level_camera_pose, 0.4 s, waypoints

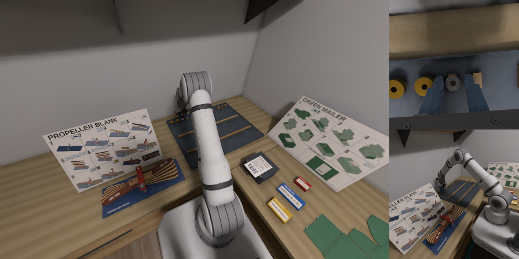R -91 631 748, -8 99 15, 90 0 45, 29. Base. Camera 660, 0 71 70, 100 0 0
R477658437492599515590500545029 B500500500

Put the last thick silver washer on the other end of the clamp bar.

hold
